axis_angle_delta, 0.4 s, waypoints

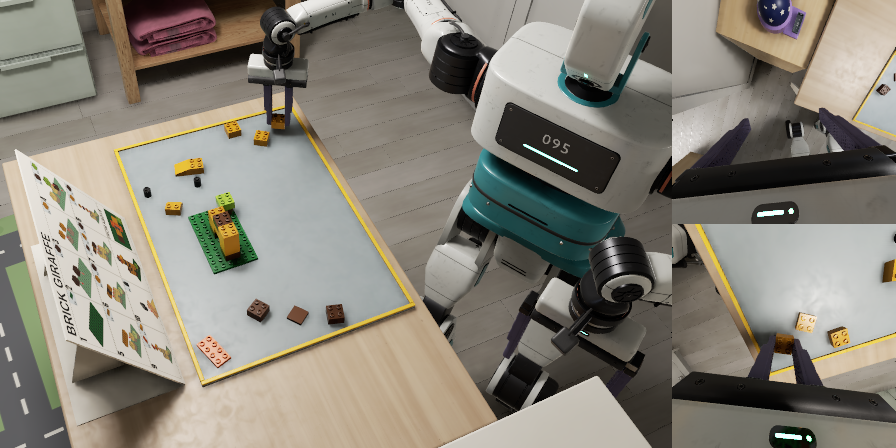R 101 -626 46, -1 0 -100, 53 -85 0, 31. L 475 180 285, 0 0 -100, 0 -100 0, 128. Base. Camera 1082 163 1193, -54 -33 -77, -58 81 6

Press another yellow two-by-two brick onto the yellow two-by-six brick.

right position: 6.5 2.0 4.1; rotation: 0.04 0.00 1.00 5.9; gripper: 2.0
left position: 0.0 0.0 0.0
base: 0.0 0.0 0.0
